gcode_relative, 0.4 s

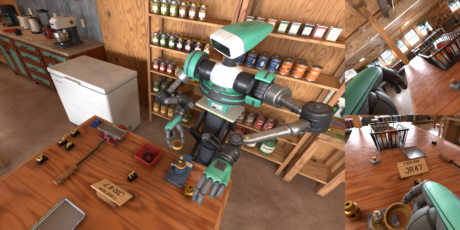R 466 6 156, 26 56 -79, 91 -42 0, 33, tips 16 13 124, 15 78 126, 7 45 63, -10 43 56, -22 42 50. L 656 251 242, 58 3 -81, -81 -4 -58, 46, tips 15 -16 124, 24 -77 125, 6 -77 125, -10 -40 66, -22 -39 59. Base. Camera 944 328 794, -62 -47 -62, -64 77 6

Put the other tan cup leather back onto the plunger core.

T1 G91 G1 X2.2 Y5.5 Z0.3 A0.0 B0.0 C0.0 S17.7
T2 G91 G1 X0.0 Y0.0 Z0.0 A0.0 B0.0 C0.0 S45.6
